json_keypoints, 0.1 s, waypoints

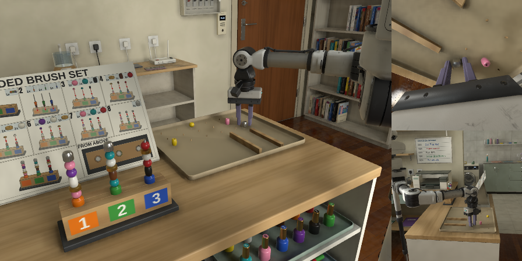R 789 -119 24, 0 -3 -100, 70 71 -2, 27. Base. Camera -18 516 426, 81 -44 -39, -49 -87 -3
{"arm": {"points": [788.4, -115.7, 144.2, 772.3, -135.5, 24.6, 805.3, -102.2, 23.9]}, "base": [0.0, 0.0, 0.000]}

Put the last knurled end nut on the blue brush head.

{"arm": {"points": [788.3, -116.7, 143.6, 777.0, -130.5, 23.8, 800.5, -107.4, 23.5]}, "base": [0.0, 0.1, 0.000]}
